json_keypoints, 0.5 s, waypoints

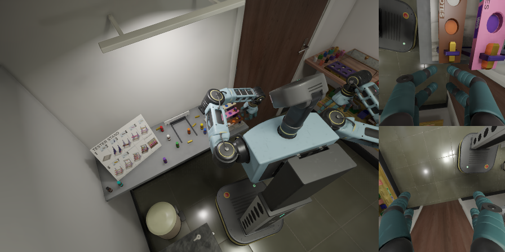R 193 -452 215, 0 0 -100, 2 100 0, 112, tips 19 -66 131, 19 66 131, -19 66 131, -19 -66 131. L 423 -92 68, 15 4 -99, 96 23 15, 16, tips 19 17 131, 19 -16 131, -19 -16 131, -19 16 131. Base. Camera -241 421 1061, 58 -11 -81, -29 -95 -8
{"right": {"points": [192.8, -453.0, 334.6, 192.0, -518.3, 214.3, 194.1, -386.6, 214.9], "thumb": [18.6, -65.9, 131.1], "index": [18.6, 65.8, 131.2], "middle": [-18.6, 65.7, 131.2], "ring": [-18.6, -65.8, 131.2]}, "left": {"points": [404.6, -96.2, 186.1, 440.1, -87.6, 70.3, 405.3, -96.1, 64.7], "thumb": [18.7, 16.5, 131.0], "index": [18.6, -16.0, 130.7], "middle": [-18.6, -15.7, 130.6], "ring": [-18.6, 16.1, 130.8]}, "base": [0.0, 0.0, 0.000]}

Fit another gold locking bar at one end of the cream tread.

{"right": {"points": [192.7, -452.8, 334.7, 191.9, -518.1, 214.4, 194.0, -386.5, 214.9], "thumb": [18.6, -65.8, 131.2], "index": [18.6, 65.7, 131.2], "ring": [-18.6, -65.7, 131.2]}, "left": {"points": [374.0, 38.4, 241.3, 403.1, 44.4, 123.6, 367.8, 37.3, 120.1], "thumb": [18.6, 16.6, 131.0], "index": [18.6, -15.6, 130.6], "middle": [-18.6, -15.8, 130.6], "ring": [-18.6, 16.2, 130.7]}}
